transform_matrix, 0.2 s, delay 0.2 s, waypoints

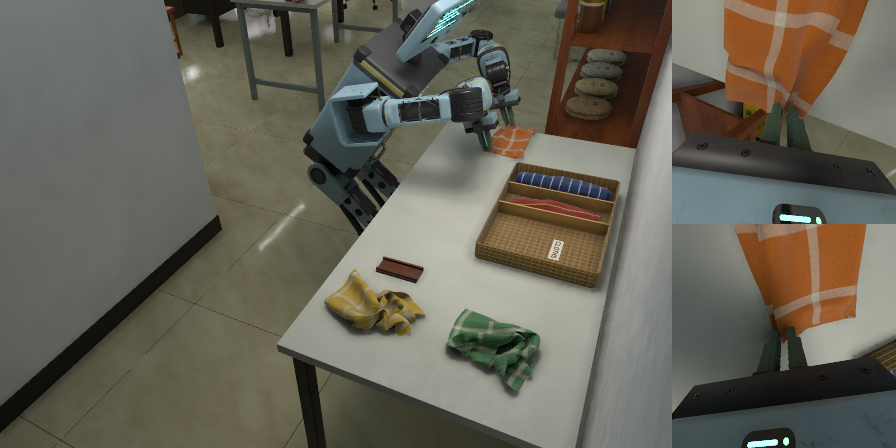R 418 68 819, 34 0 -94, 94 0 34, 11. L 447 275 823, 35 0 -94, -94 0 -35, 10. Base. Camera 811 -1714 1825, -41 69 -60, 88 47 -7
right matrix: 0.004 0.939 0.344 0.418 1.000 -0.002 -0.004 0.068 -0.003 0.344 -0.939 0.819; gripper: 0.011
left matrix: -0.001 -0.938 0.346 0.447 -1.000 0.003 0.004 0.275 -0.005 -0.346 -0.938 0.823; gripper: 0.010
base: 0.000 0.000 0.000

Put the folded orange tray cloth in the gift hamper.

right matrix: 0.003 0.939 0.345 0.409 1.000 -0.002 -0.004 0.067 -0.003 0.345 -0.939 0.823; gripper: 0.028
left matrix: -0.001 -0.938 0.347 0.436 -1.000 0.003 0.004 0.275 -0.005 -0.347 -0.938 0.826; gripper: 0.028
